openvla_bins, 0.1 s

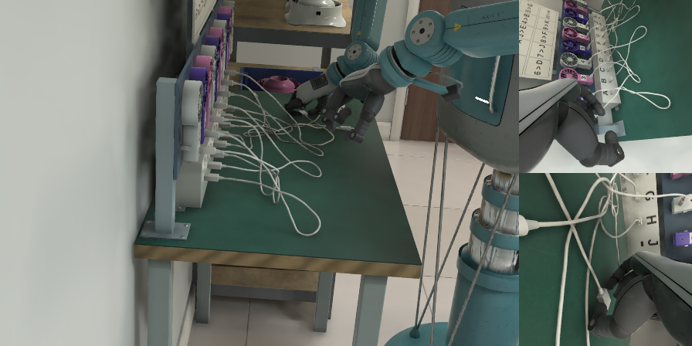R 108 -148 1927, -23 56 79, -94 7 -33, 15, tips 17 26 106, 17 68 108, 7 44 74. L 121 -57 1195, -49 87 10, 48 36 -80, 18, tips 17 -24 106, 17 -70 108, 7 -44 75. Base. Camera 605, 6 -92 -39

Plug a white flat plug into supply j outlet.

128 128 128 128 128 128 34 128 130 128 128 125 128 128 128 128 128 128 128 128 128 128 47 128 128 128 128 128 128 128 128 128 128 128 128
